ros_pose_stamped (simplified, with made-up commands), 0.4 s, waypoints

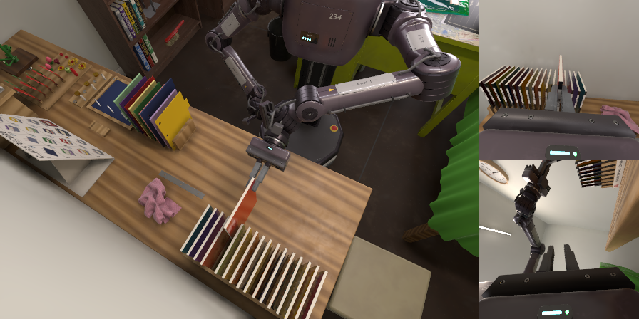R 369 -44 80, 50 69 53, 39 37 -84, 20. L 713 -13 283, 97 -10 -21, -11 -99 -1, 6. Base. Camera 929 99 950, -37 -23 -90, -40 92 -8
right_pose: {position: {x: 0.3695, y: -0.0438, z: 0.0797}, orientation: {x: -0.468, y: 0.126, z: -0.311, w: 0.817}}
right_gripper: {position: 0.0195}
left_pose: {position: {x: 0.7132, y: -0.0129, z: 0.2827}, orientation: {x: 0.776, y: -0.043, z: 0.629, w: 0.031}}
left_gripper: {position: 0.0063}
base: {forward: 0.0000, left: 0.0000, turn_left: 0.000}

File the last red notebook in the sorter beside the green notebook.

right_pose: {position: {x: 0.3694, y: -0.0441, z: 0.0797}, orientation: {x: -0.468, y: 0.126, z: -0.311, w: 0.817}}
left_pose: {position: {x: 0.7901, y: -0.0256, z: 0.2607}, orientation: {x: 0.771, y: -0.045, z: 0.635, w: 0.037}}
left_gripper: {position: 0.0003}
base: {forward: 0.0000, left: 0.0001, turn_left: 0.000}
